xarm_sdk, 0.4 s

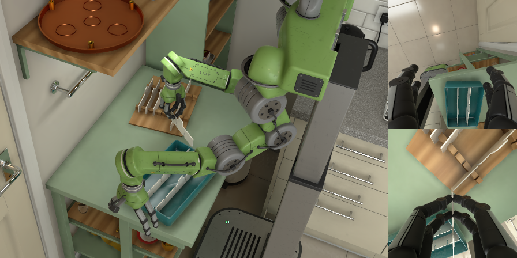R 446 -89 886, -2 -3 -100, -61 -79 4, 0, tips 19 -5 145, 18 6 146, -18 6 146, -18 -6 145. L 346 463 972, 0 -1 -100, 97 -26 0, 126, tips 18 74 147, 18 -74 147, -18 -74 147, -18 74 147. Base. Camera -61 1252 2269, 21 -67 -71, -93 -37 8
right.set_servo_cartesian([446.2, -89.3, 886.3, 177.9, -0.2, -37.7])
right.set_gripper_position(0)
right.move_thumb(18.5, -5.4, 145.3)
right.move_index(18.4, 6.5, 146.0)
right.move_middle(-18.4, 6.4, 145.5)
right.move_ring(-18.4, -5.8, 145.3)
left.set_servo_cartesian([345.5, 462.5, 972.0, 179.9, 0.3, 74.9])
left.set_gripper_position(850)
left.move_thumb(18.4, 74.0, 146.6)
left.move_index(18.4, -74.1, 146.5)
left.move_middle(-18.4, -74.1, 146.5)
left.move_ring(-18.4, 74.1, 146.5)
base.move(0.0, 0.0, 0.0)

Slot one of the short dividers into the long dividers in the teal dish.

right.set_servo_cartesian([401.8, 4.9, 883.8, 178.3, -0.2, -20.2])
right.move_thumb(18.5, 22.1, 126.2)
right.move_index(18.4, -33.3, 114.9)
right.move_middle(-18.4, -32.7, 115.5)
right.move_ring(-18.4, 33.0, 115.4)
left.set_servo_cartesian([345.7, 462.6, 971.9, 179.8, 0.3, 74.9])
